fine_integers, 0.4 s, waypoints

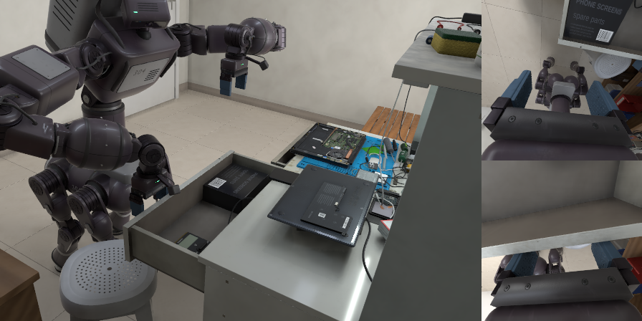R 546 -325 723, 0 0 -100, 0 -100 0, 94. L 565 90 979, 0 0 -100, 0 -100 0, 94. Camera 1146 -1002 1343, -39 80 -46, 88 47 9
54570,-32456,72296,31372,-3,-29,9363,56473,9011,97922,31414,-5,14,9400

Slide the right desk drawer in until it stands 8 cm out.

62831,-32496,72452,31363,-191,84,9381,56520,9022,97899,31412,-4,0,9400
